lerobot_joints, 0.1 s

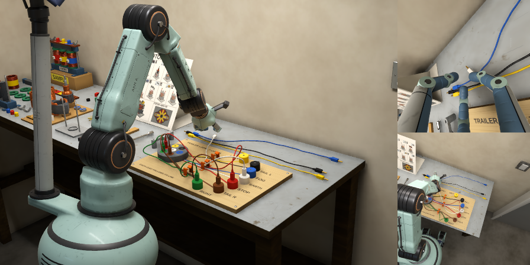R joints 3 17 127 143 26 21, 541 38 69, 73 22 -65, -62 -19 -76, 24, tips 0 -20 146, 17 10 146, -17 10 147. Torso joints 241. Base. Camera -943 -977 782, 75 54 -38, 57 -82 -5
{"j1.pos": 2.7, "j2.pos": 17.2, "j3.pos": 126.6, "j4.pos": 143.2, "j5.pos": 25.9, "j6.pos": 21.0, "grip.pos": 17, "thumb_x.pos": 0.0, "thumb_y.pos": -19.9, "thumb_z.pos": 146.4, "index_x.pos": 17.4, "index_y.pos": 9.8, "index_z.pos": 146.1, "middle_x.pos": -17.4, "middle_y.pos": 10.0, "middle_z.pos": 146.6, "t1.pos": 241.4, "forward.pos": 0.0, "left.pos": 0.0, "turn_left.pos": 0.0}

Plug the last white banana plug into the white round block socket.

{"j1.pos": 2.2, "j2.pos": 19.9, "j3.pos": 126.1, "j4.pos": 146.8, "j5.pos": 27.5, "j6.pos": 18.1, "grip.pos": 17, "thumb_x.pos": 0.0, "thumb_y.pos": -19.9, "thumb_z.pos": 146.5, "index_x.pos": 17.4, "index_y.pos": 9.9, "index_z.pos": 146.1, "middle_x.pos": -17.4, "middle_y.pos": 10.1, "middle_z.pos": 146.6, "t1.pos": 241.4, "forward.pos": 0.0, "left.pos": 0.0, "turn_left.pos": 0.0}
